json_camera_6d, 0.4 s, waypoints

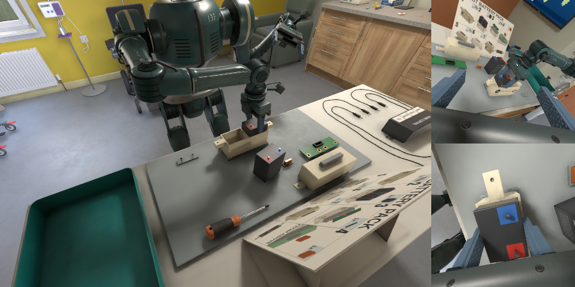R 144 -67 730, 12 69 72, 45 61 -65, 56. L 289 -381 787, -19 82 -54, -92 -34 -19, 110. Base. Camera 571, -3 -71 -70
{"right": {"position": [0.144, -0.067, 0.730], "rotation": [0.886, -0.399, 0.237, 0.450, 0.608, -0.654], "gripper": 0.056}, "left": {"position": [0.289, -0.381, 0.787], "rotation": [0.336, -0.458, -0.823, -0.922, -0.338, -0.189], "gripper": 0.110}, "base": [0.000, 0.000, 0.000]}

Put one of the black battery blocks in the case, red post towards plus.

{"right": {"position": [0.144, -0.066, 0.731], "rotation": [0.889, -0.391, 0.236, 0.443, 0.608, -0.659], "gripper": 0.078}, "left": {"position": [0.289, -0.382, 0.788], "rotation": [0.336, -0.459, -0.823, -0.922, -0.338, -0.188], "gripper": 0.070}, "base": [0.000, 0.001, 0.000]}
